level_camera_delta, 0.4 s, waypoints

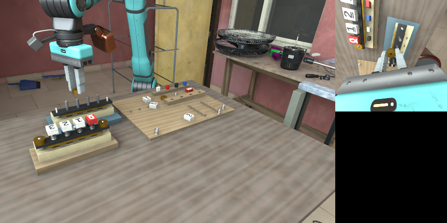R -240 268 627, 1 100 0, -86 1 51, 24. Camera 402, 2 47 88, 100 -5 0

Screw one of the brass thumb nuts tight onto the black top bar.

R440530485501489501496
